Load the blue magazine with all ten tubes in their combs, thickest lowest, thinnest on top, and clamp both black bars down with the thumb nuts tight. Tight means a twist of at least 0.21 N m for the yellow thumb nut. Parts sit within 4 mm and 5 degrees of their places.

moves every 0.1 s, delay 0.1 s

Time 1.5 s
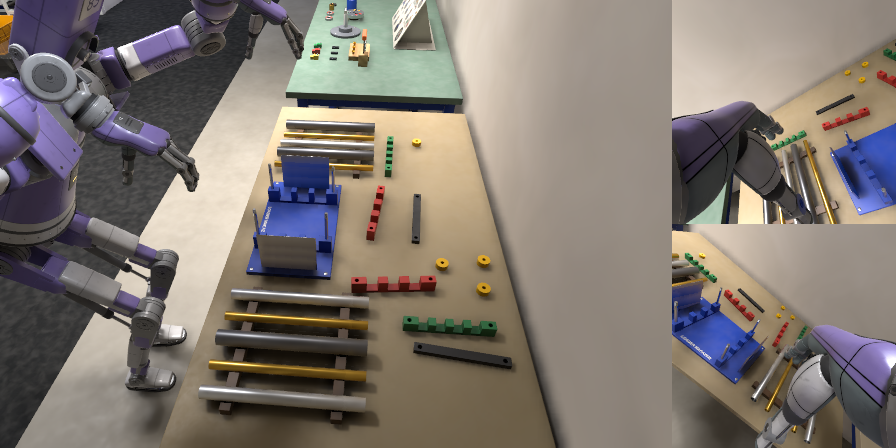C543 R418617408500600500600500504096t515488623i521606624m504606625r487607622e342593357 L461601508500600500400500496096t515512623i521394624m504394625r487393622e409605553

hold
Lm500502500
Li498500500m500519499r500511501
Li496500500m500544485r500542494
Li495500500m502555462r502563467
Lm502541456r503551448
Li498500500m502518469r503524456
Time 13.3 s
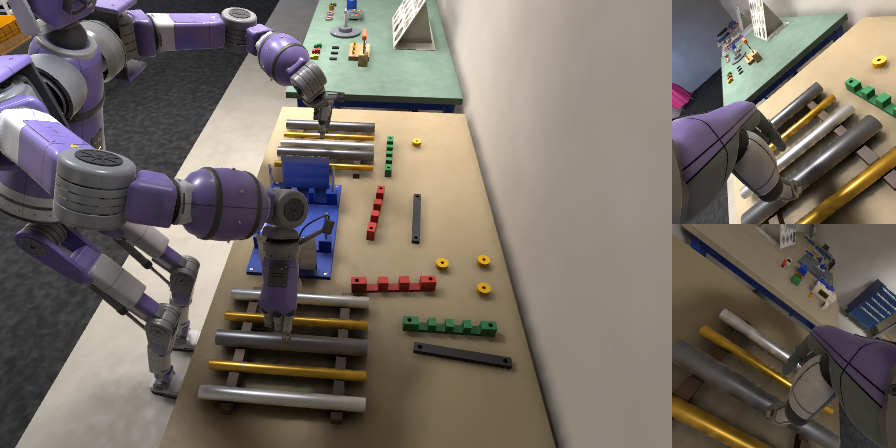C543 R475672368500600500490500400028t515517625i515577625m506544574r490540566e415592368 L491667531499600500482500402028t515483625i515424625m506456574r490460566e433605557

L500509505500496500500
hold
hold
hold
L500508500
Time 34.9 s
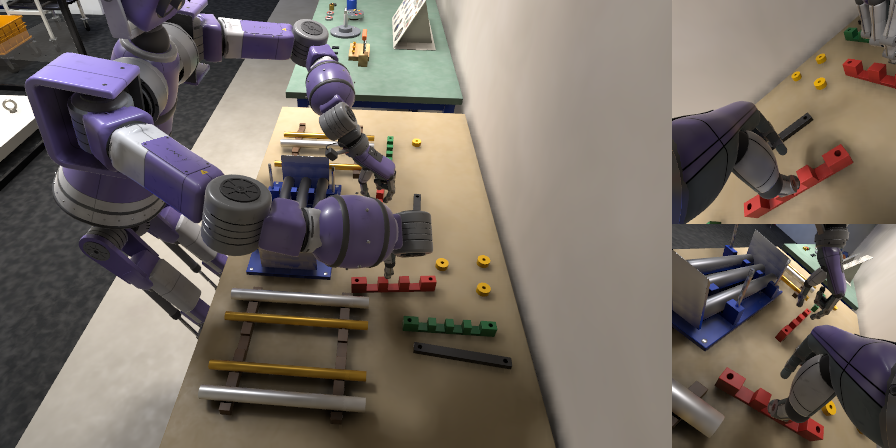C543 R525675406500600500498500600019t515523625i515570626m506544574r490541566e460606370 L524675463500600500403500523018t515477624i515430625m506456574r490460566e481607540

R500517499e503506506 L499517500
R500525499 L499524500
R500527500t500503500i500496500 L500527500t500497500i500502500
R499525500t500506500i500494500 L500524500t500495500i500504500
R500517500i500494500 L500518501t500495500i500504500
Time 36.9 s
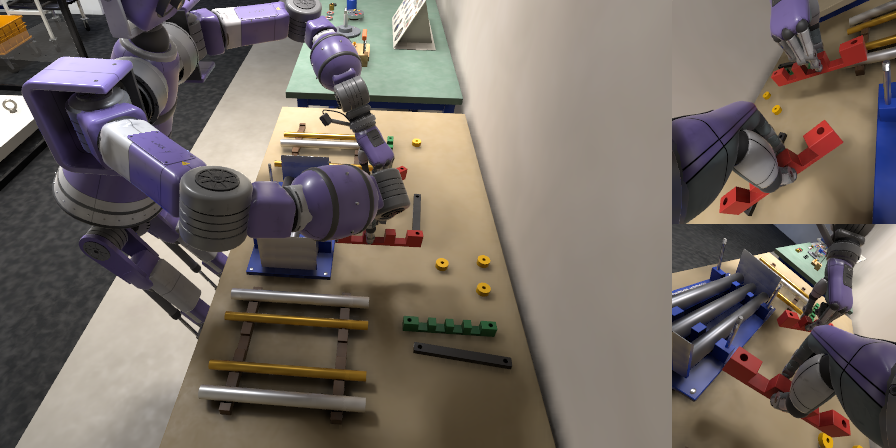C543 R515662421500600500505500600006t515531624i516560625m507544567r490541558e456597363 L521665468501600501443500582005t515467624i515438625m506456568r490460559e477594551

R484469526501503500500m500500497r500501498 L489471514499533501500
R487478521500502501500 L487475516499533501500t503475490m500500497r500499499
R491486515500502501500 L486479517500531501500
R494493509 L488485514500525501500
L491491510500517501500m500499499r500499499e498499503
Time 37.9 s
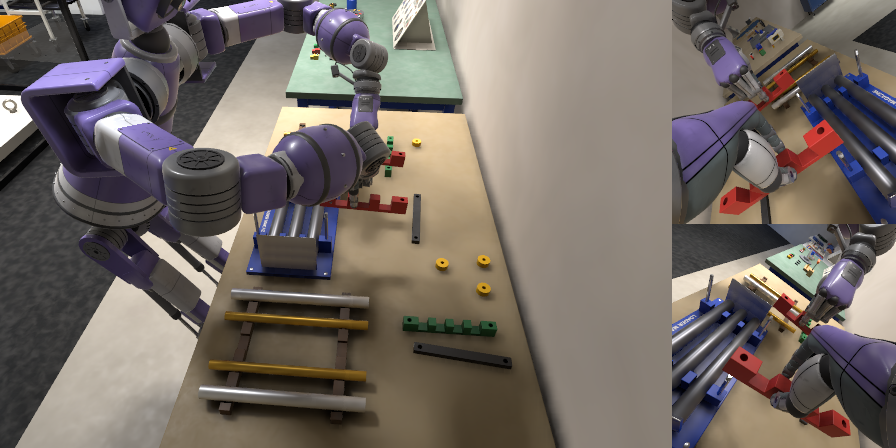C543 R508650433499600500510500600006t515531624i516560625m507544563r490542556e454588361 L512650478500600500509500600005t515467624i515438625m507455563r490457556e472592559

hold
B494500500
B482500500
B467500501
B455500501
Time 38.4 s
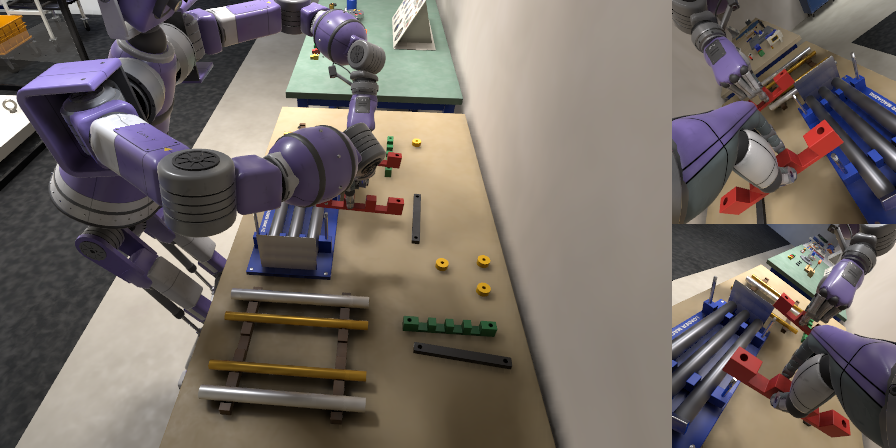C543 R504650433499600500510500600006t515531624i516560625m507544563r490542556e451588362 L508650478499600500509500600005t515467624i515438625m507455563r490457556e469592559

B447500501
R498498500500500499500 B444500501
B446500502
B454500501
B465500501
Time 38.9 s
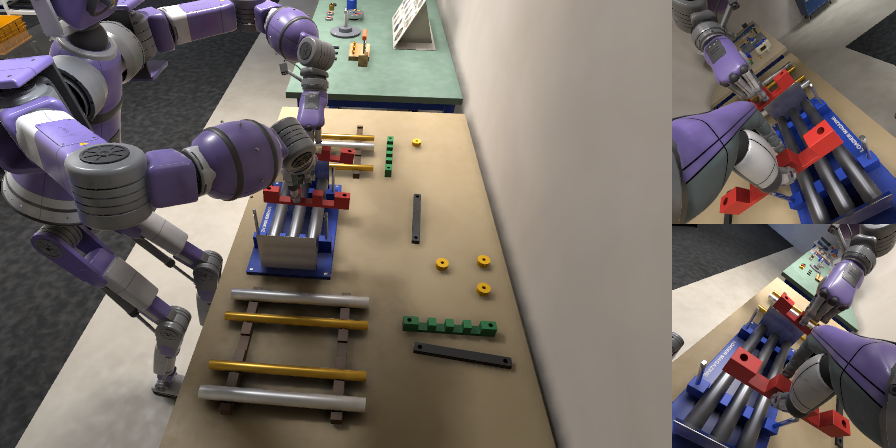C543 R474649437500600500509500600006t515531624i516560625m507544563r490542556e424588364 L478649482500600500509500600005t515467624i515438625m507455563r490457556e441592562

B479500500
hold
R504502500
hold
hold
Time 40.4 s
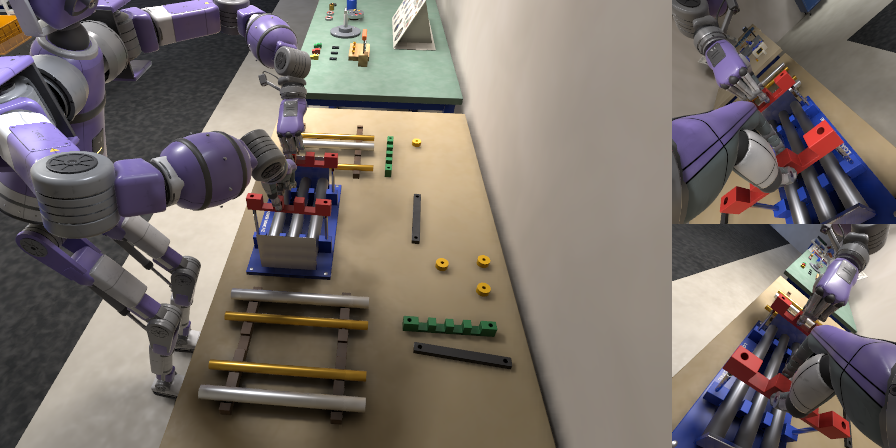C543 R467655437506600501512498599006t516531624i516560625m507545563r490543556e412590364 L470655482509600497510503600005t515467624i515438625m507455563r490457556e428595566

hold
R500499500500499500500 L500499500500500499500
R500499500500498500500
R500499500500498500500
hold
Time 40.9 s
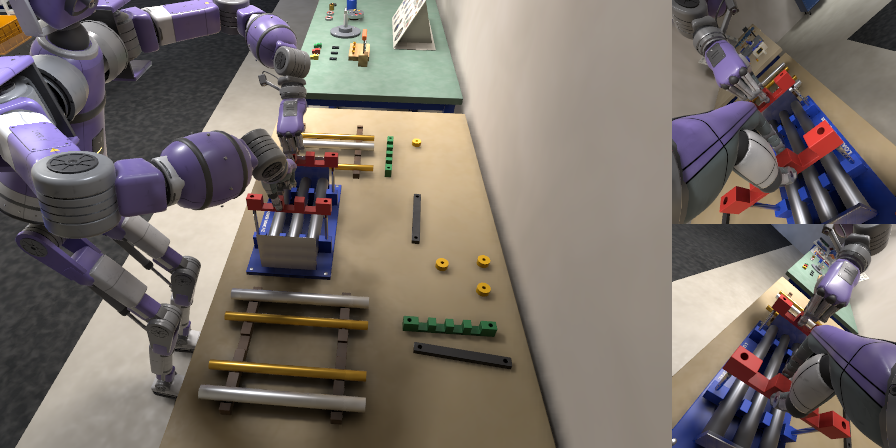C543 R467655437506600501510499600006t516531624i516560625m507545563r490543556e412590364 L471655482510599497510502600005t515467624i516438625m507455563r490457556e428595566

hold
hold
R499501501 L499500500
R499502501 L499501500
R500503500 L500502500
R500503500 L500503500
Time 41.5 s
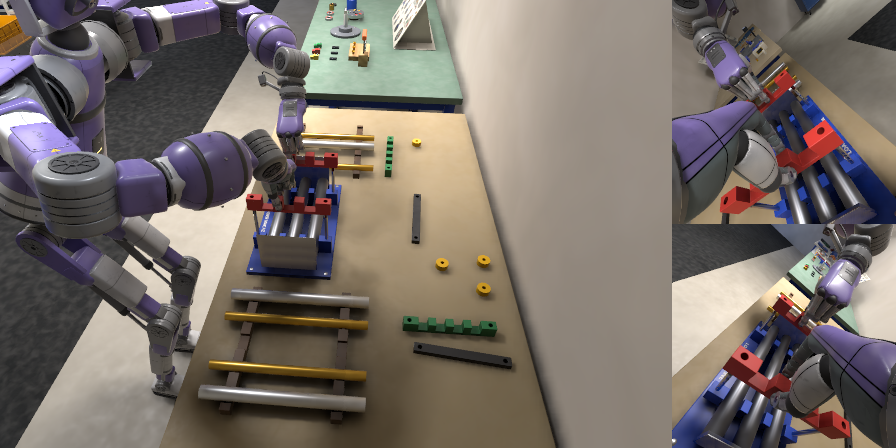C543 R466656437506600501509499600006t516531624i516560625m507545563r490543556e412591364 L470656482510599497510502600005t515467624i516438625m507455563r490457556e428595566

R500504500 L500504500
R500504500 L500504500
hold
hold
L499500500
hold
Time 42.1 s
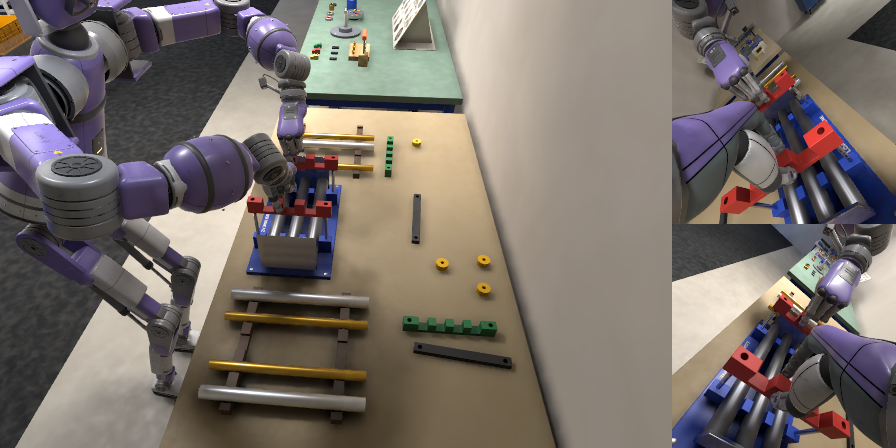C543 R467657437506600501509499600006t516531624i516560625m507545563r490543556e412592364 L471657482510599497510502600005t515467624i516438625m507455563r490457556e428596566

R500500500
R500503500 L500502500
R500505500 L500505500
R500505500 L501505500
R501504500 L502503500
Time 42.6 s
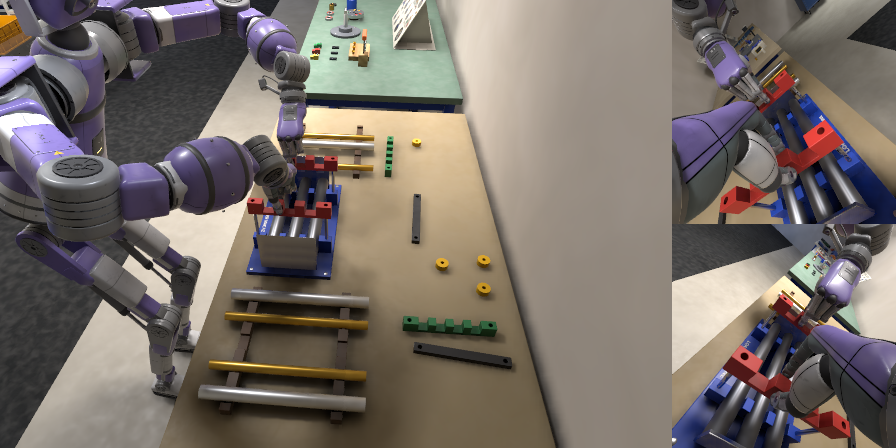C543 R467659437506600501509499600006t516531624i516560625m507545563r490543556e412592364 L470658482510599497510502600005t515467624i516438625m507455563r490457556e428597566

L500502500
R500500501 L499501501
R498500501 L498501501
hold
R498499499 L498501500
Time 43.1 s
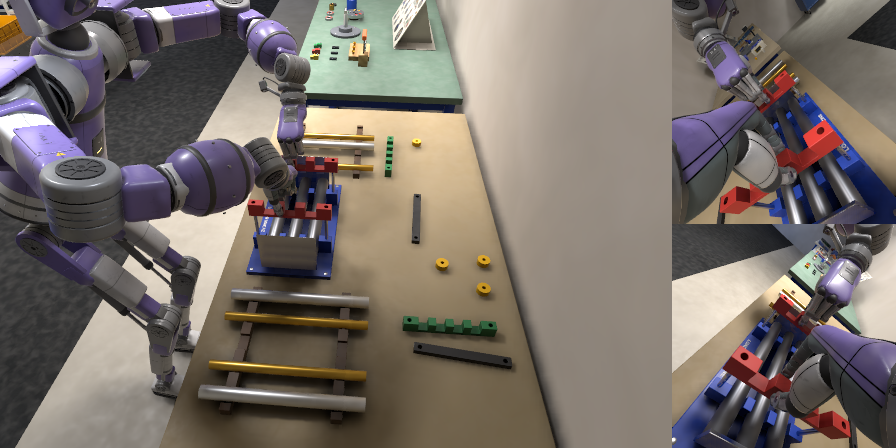C543 R466660437506600501509499600006t516531624i516560625m507545563r490543556e413593364 L470659482510599496510503600005t515467624i516438625m507455563r490457556e428597566

L499500499
R500499499 L500500498
R501500499 L501501499
R501501500
L501502501
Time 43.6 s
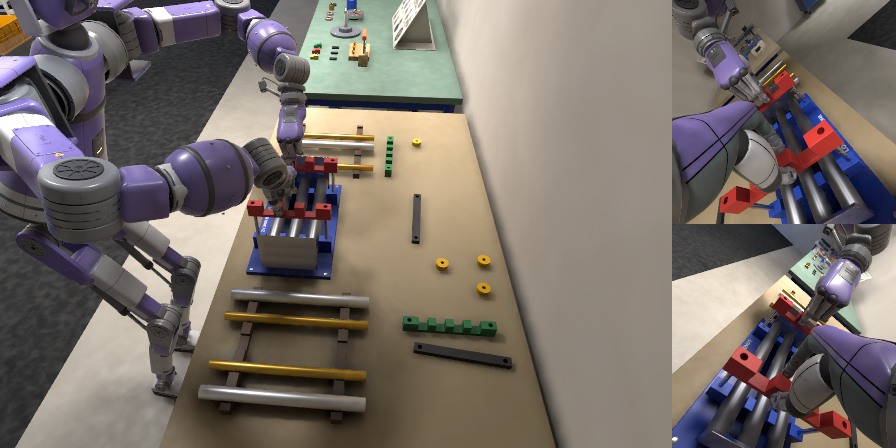C543 R466660437506600501509499600006t516531624i516560625m507545563r490543556e412593364 L470659482510599497510502600005t515467624i516438625m507455563r490457556e428597566

R500501501
L500500500
hold
hold
R500501500 L500501500
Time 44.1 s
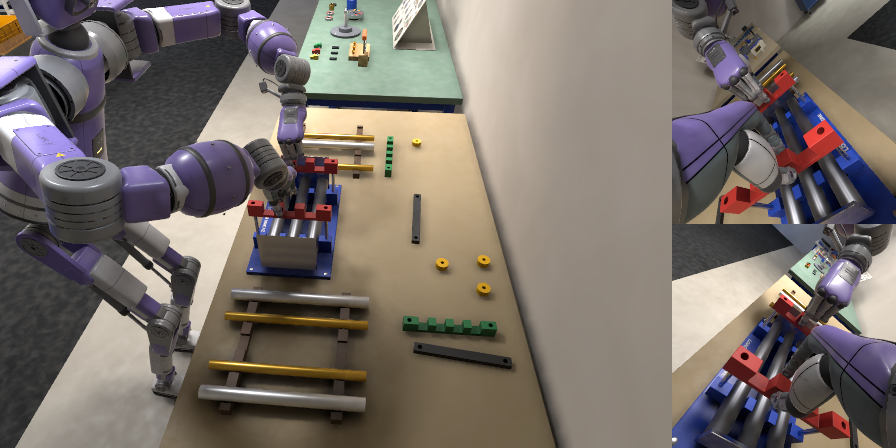C543 R466660437506600501509499600006t516531624i516560625m507545563r490543556e412593364 L470660482510599497510502600005t515467624i516438625m507455563r490457556e428597565

R500503500e501498501 L500503500
R500505500 L500505500
R500505500 L500505500t504476490i505527488
R500505500 L499505500
R500505500 L499505500
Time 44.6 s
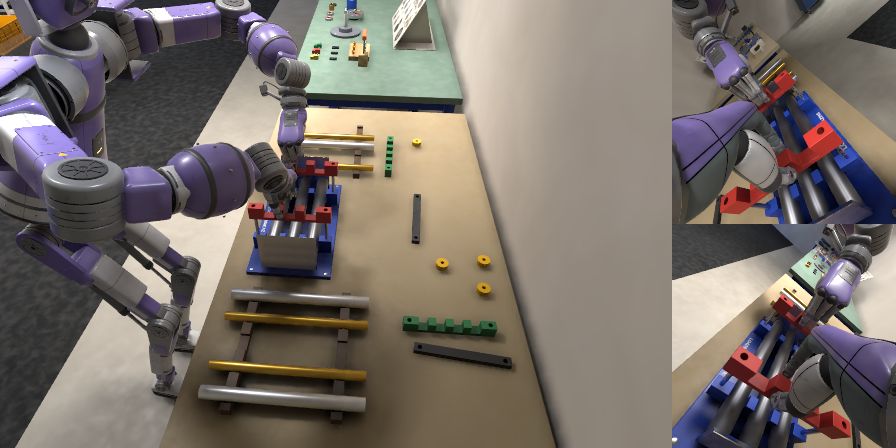C543 R466662437506600501509499600006t516531624i516560625m507545563r490543556e413593364 L470662482510599497510503600005t515467624i515438625m507455563r490457556e428598565

R500506500 L500506500e501499499
R500506500 L500506500
R500505500 L500505500
R500505500 L500505501
R500505500 L500505501
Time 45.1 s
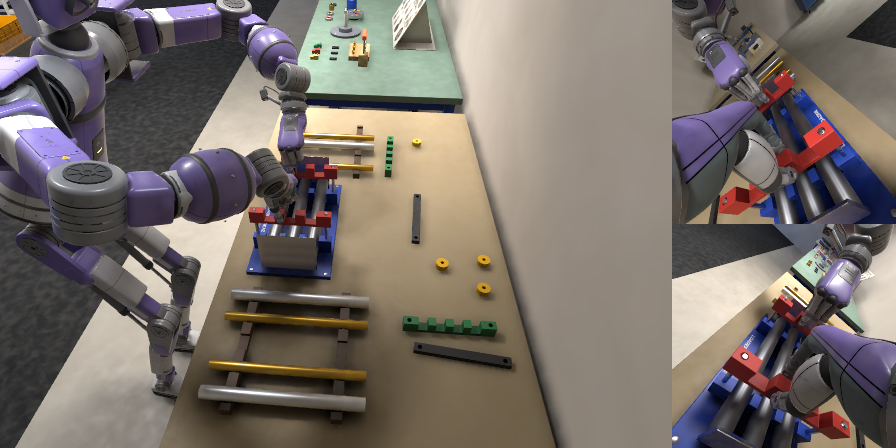C543 R466665437506600501509499600006t516531624i516560625m507545563r490543556e413595365 L470665482510599497510503599005t516467624i515438625m507455563r490457556e429599565

R500505500 L500505500
R500505500 L500506500
R500505500 L500506500
R500505500 L500505500
R500506500 L500505500
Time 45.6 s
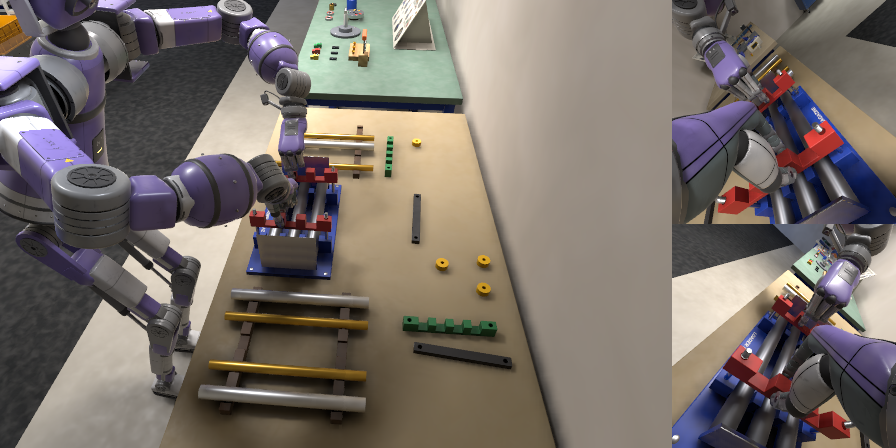C543 R467669437506600501509499600006t516531624i516560625m507545563r490543556e413597365 L470669482510599497510502599005t516467624i515438625m507455563r490457556e429601564

R500506500 L500505500
R500505500500500499500 L500505500
R500505500 L500506500
R499506500 L500506500
R500505500 L500505500
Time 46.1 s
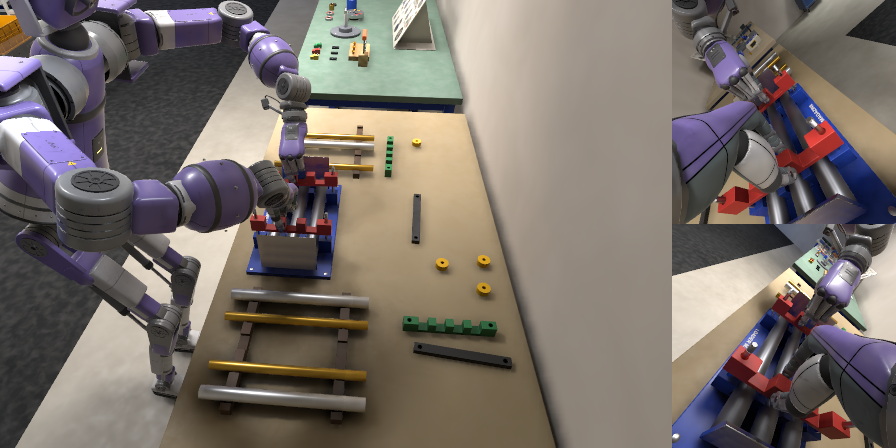C543 R466672437507600501509498600006t516531624i516560625m507545563r490543556e413599365 L470672482510599497510502600005t516467624i515438625m507455563r490457556e429602564

R500505500 L500505500
R500505500 L500505500
R500505500e502500502 L500505500
R500505500e502499502 L500505500
R500505500 L500505500
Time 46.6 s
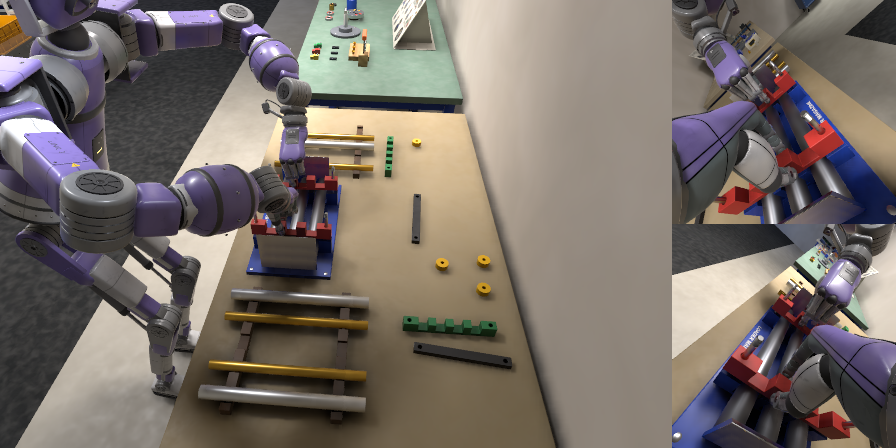C543 R466675437506600501509499600006t516531624i516560625m507545563r490543556e414600366 L470675482510599497510502600005t516467624i515438625m507455563r490457556e429604563

R500505500 L499505500
R500503500 L499503500
hold
hold
R500501500t501514496i502487496 L500501500t501487496i502514495
Rt501500500i500499500 Lt501500500i500501500
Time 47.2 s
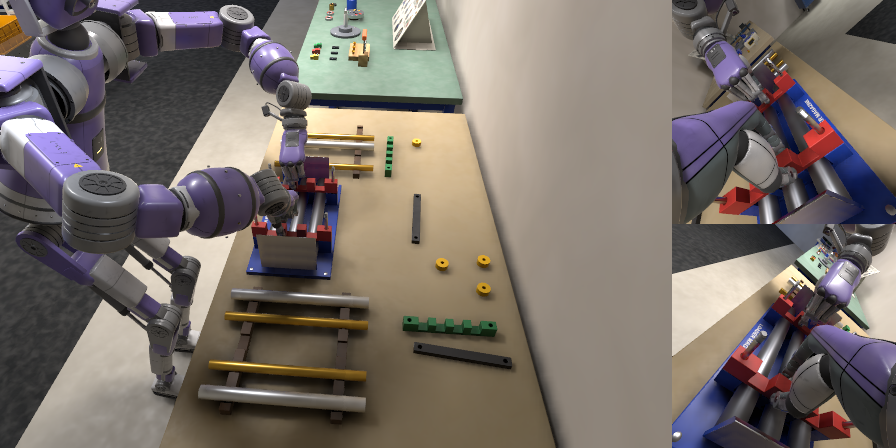C543 R467677437507600501509498600006t516531624i516560625m507545563r490543556e414601366 L470676482510599496510503600005t516467624i515438625m507455563r490457556e429605563

Rt500499500i500501500 Lt500501500i500499500
R500499500t500499500i500501500 L500498501t500501500i500498500
R500492500t500499500i500502500 L501490501t500501500i500498500
R500481499500502500500t500498500i500502500 L501479501500498500500t500502500i500498500e499487504
R501468496500509500500t500493499i500507499m500499504r500498504 L502465506500491500500t500506500i500495500m500502503r500501504e494477511
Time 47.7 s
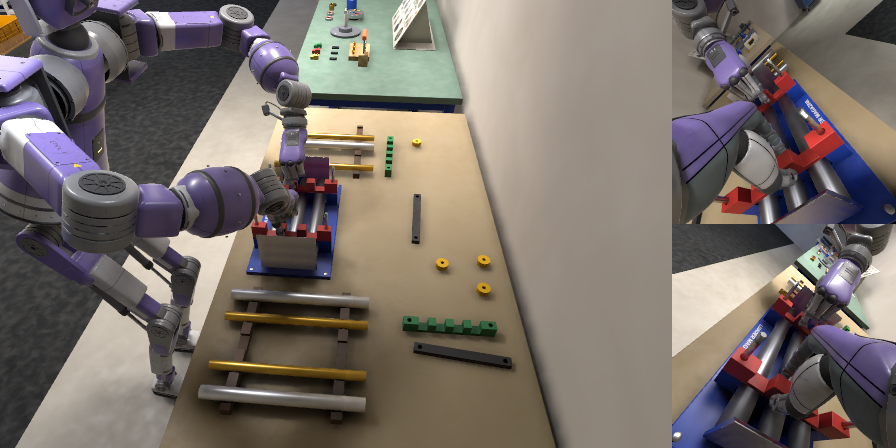C543 R466675437506600501509499600010t516529624i516563626m507545563r490543556e414600366 L470675482510599497510502600009t515469624i515435625m507455563r490457556e429604564

R502461492500518501500t500498500i500502500m500499505r500499505 L503457512500484501500t500504500i500498500m500502504r500502506e488473517
R503469488500527501500t499495500i499506500m500499503r500499505 L506464519500474501500t500508500i500493500m500502507r500503507e484474519
R504483485500533501500t499496500i499506500m500499507r500499505 L508477525500466501500i500496500m500500506r500501505
R504491484500535501500t500496500m500500502r500499505e488482492 L509488527500462502500m500500506r500500504
R504496485501535501500t500498500m500500502r500499504e490490493 L509498526499463502500i500499500m500499504r500500503e483500516
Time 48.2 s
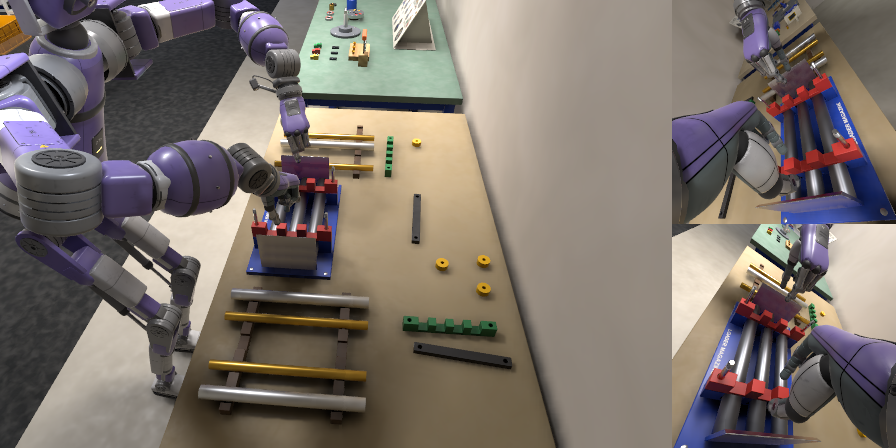C543 R468660432505600498546499589019t515523624i515570626m507544568r490542561e408586361 L473657490510600501472502596019t515477624i515428626m507457570r490460563e422592572

R504499485501535501500m499500504 L509505526499463501500e487509511
R506499483500538501500 L510508529500459501500
R507501482500542500500m500500503 L511511532499455501500m500500501
R507500480501545500500m500501501r500500501 L512512534499453501500
R506500479501545500500e509506507 L513512535499452501500
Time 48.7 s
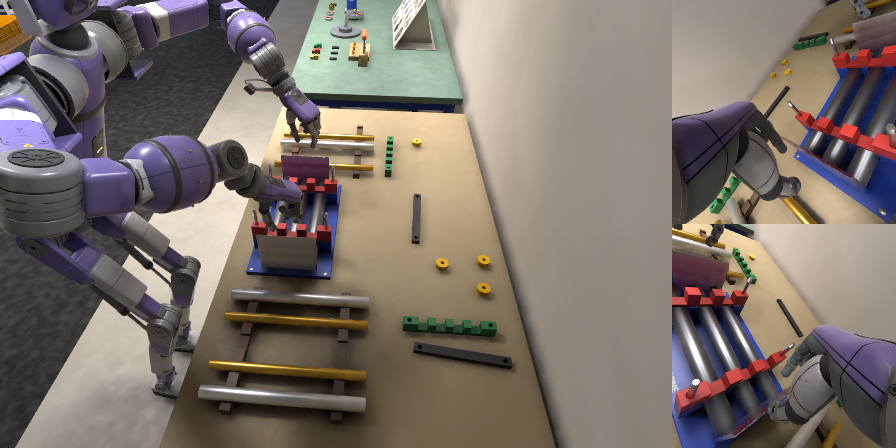C543 R470659423502600496593500537023t515521624i515573625m506543574r490541565e404586358 L478659506505600505413502550022t515479624i515427626m507456574r490460566e415595578

R506500479500546500500m500500501e515503512 L513512535499451500500
R506500480500545500500e518503515 L512513535499452500500
R506501480501546500500e519503516 L511513536499451501500
R506501479500546500500e520503518 L511512536499451500500e516507485
R505501479500546501500e520504520 L511513536500451500500e518507482
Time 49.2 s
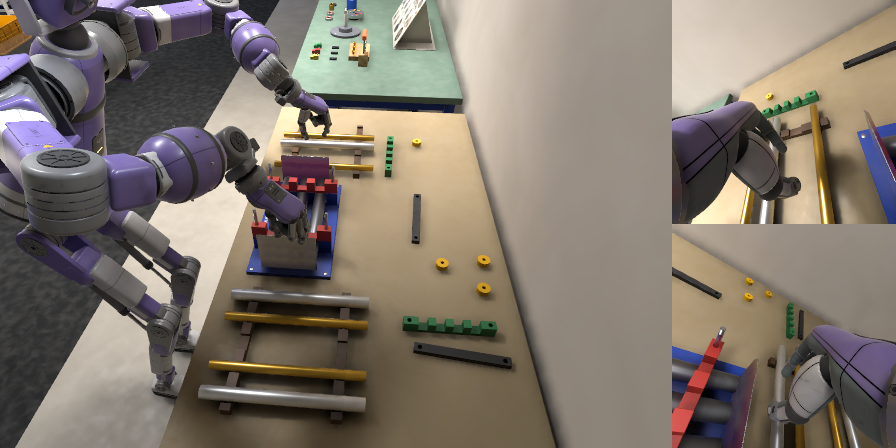C543 R474659411500600499589499454023t515521624i515573625m506543574r490541566e411588363 L485666526500600503407501462022t515479624i515427626m507457574r490460566e419600575

R506501480500546500500e519505520 L511513535500452500500e518508481
R506505479500547500500e518508520 L510513533500454500500e518507480
R505510480500545501500e517512520 L509511530500458500500e516506481
R504519483500539500500e514516518 L507508522500468500500e512506484
R503530486500532500500 L504506514500478500500e508505489
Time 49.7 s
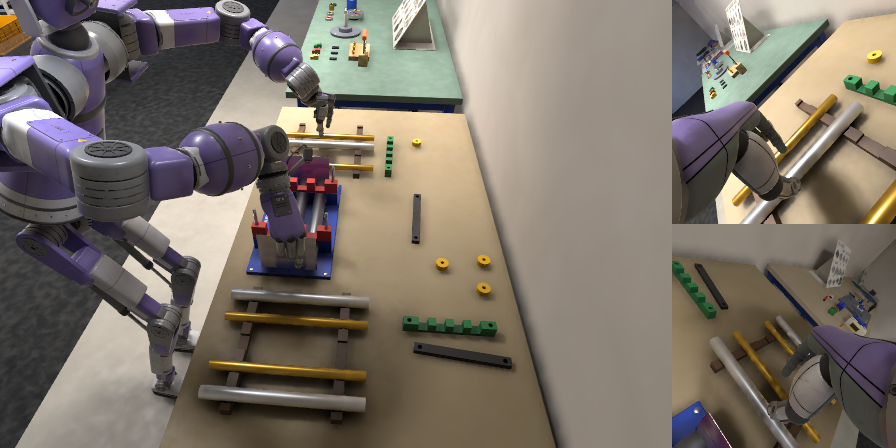C543 R477661400500600500523500403023t515521624i515573625m506543574r490541566e420592373 L491672544500600501469500405022t515479624i515427626m507457574r490460566e427603566

R501530491500520500500 L502503507500488500500
R500523496500509500500 L501501503
R500512499
hold
hold
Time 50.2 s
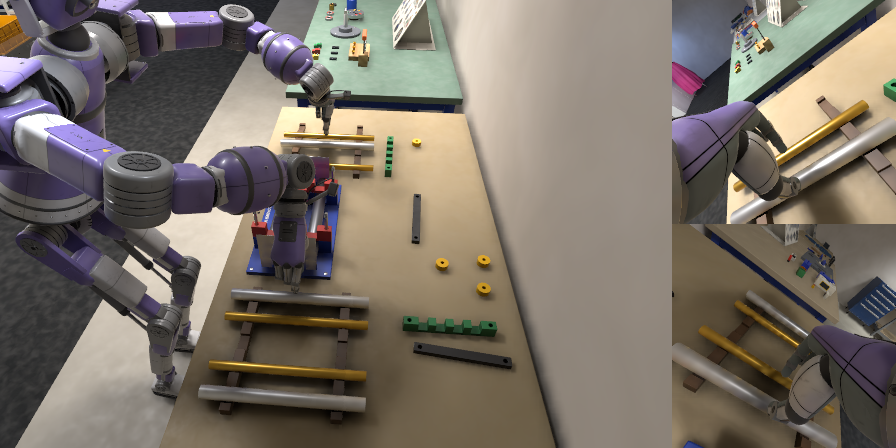C543 R478673396500600500490500400023t515521624i515573625m506543574r490541566e424600378 L492673548500600500490500400022t515479624i515427626m507457574r490460566e429604563

R500509500
R501518500
R501525501
R500527501t500502500i500497500
R500524500t500505500i500495500e502510507
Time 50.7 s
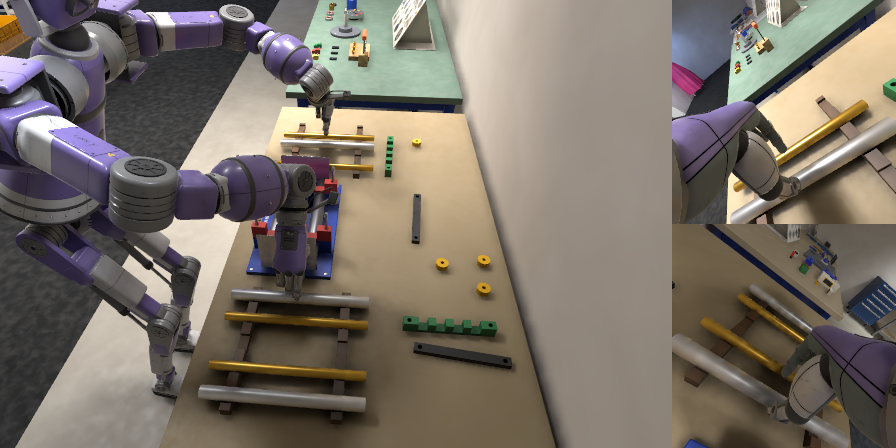C543 R478680396500600500490500400023t515521624i515573625m506543574r490541566e424604380 L492673548499600500490500400022t515479624i515427626m507457574r490460566e430604563

R500518499i500495500
R500510500t500504500i500494500
Rt500504500i500494500
R500500500i500494500
Rt500504500i501494500
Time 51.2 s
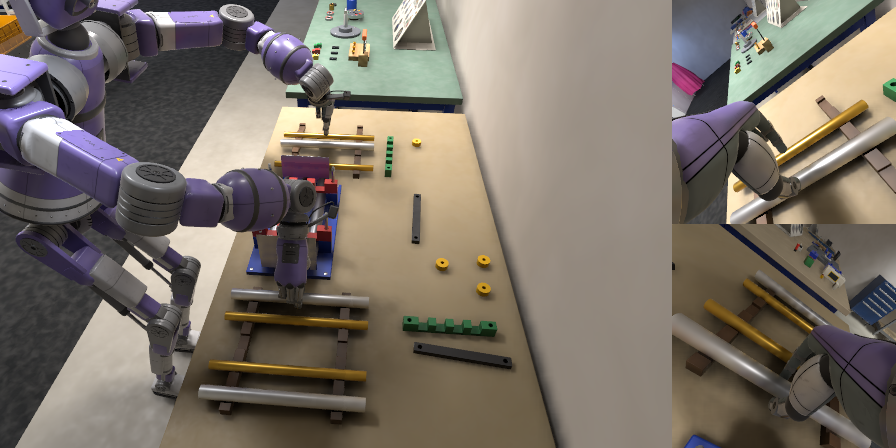C543 R478688396500600500490500400013t515526624i515566626m506543574r490541566e425608382 L492673548499600500490500401022t515479624i515427626m507457574r490460566e429604563

Rt500502500i500496499
R500499500t500509498i501490497m500500498r500500498
R500491500t501515495i502485494m500500497r500500497
R500479501500499500500t502518494i503484494m500500497
R501463504500497500500t502519494i503483494m500500497r500500497
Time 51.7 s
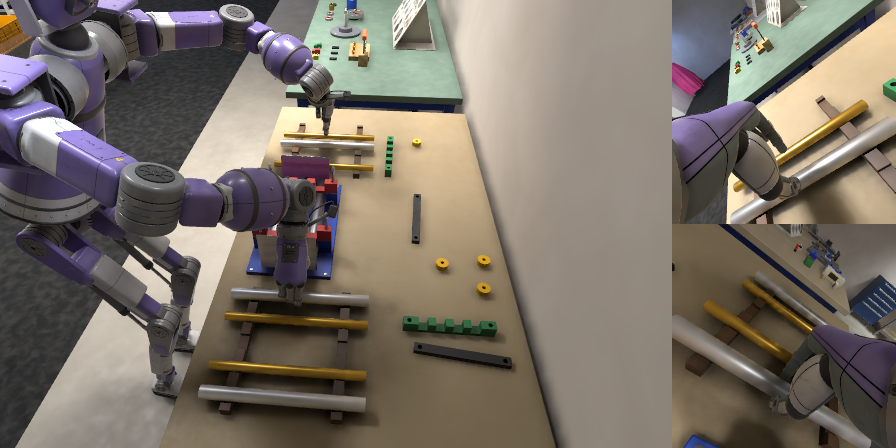C543 R478687396500600500490500400010t515528624i515563625m506543573r490541565e425607381 L492673548499600500490500401022t515479624i515427626m507457574r490460566e429604563

R501451508500494500500t502518495m500500497r500500497e499473492
R502445517500488500500m500500497e500468495
R503447527500480501500m500500497r500500497e501470500
R504458537500473501500e503475505
R506469545500468500500m500500497r500501497e505480509
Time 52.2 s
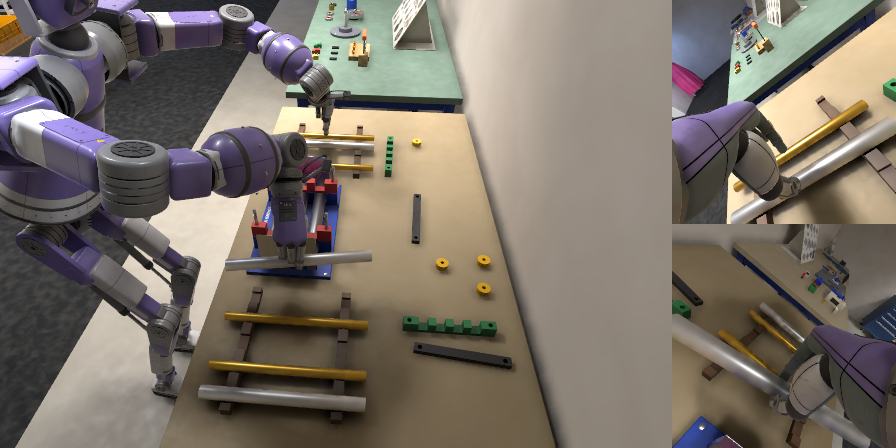C543 R479662403501600500510500400010t515528624i516563625m507544568r490541560e424594378 L492673548499600500490500400022t515479624i515427626m507457574r490460566e429604563

R506484547500467500500e506489511
R506492548500465500500m500500497r500501498e506492512
R505499548500465500500e506496512
R505501547500466500500e506499511
R506502548501465500500m500501498r500501499e506499512
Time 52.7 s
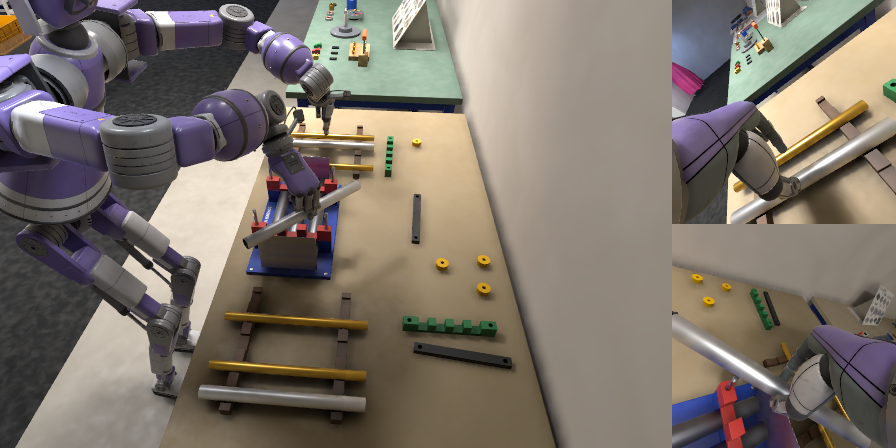C543 R482653428500600500567500426010t515528624i516563625m507544564r490542557e427587384 L492673548500600500490500400022t515479624i515427626m507457574r490460566e429604563

R506502547501465500500e506500513
R506501543501468500500e505500511
R505502539501471500500e505502511
R504501529501479499500
R503501519501487499500
